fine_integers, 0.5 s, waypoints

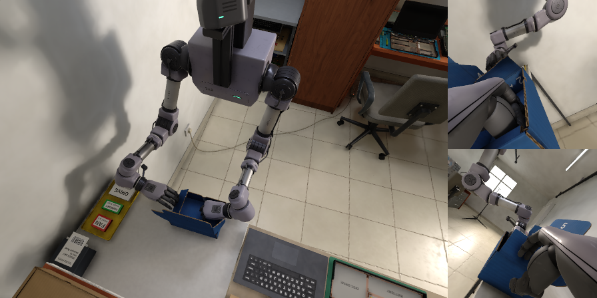R 473 -97 905, 0 54 -84, 0 84 54, 43, tips 15 16 124, 23 72 125, 5 76 125, -14 78 122, -35 79 109. L 451 57 834, 5 -33 -94, -16 93 -34, 0, tips 21 -44 81, 21 -49 125, 5 -44 74, -11 -40 66, -27 -37 60. Base. Camera 769 242 1921, -51 -18 -84, -35 94 1
47340,-9654,90521,21,30099,8850,4265,1517,1617,12421,2273,7180,12452,500,7585,12501,-1355,7801,12180,-3468,7857,10938,45114,5662,83360,-2561,30588,-5296,0,2128,-4449,8068,2053,-4860,12493,500,-4380,7428,-1125,-3953,6608,-2701,-3747,5985,0,0,0

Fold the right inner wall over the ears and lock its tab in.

47334,-6741,87939,-565,30967,5686,5020,1521,1553,12425,2338,7889,12551,500,8056,12601,-1401,7855,12178,-3454,7917,10949,44831,5937,82767,-2590,30674,-5101,0,2124,-4463,8078,2070,-5161,12558,500,-4303,7432,-1117,-3954,6598,-2692,-3749,5977,-55,25,1
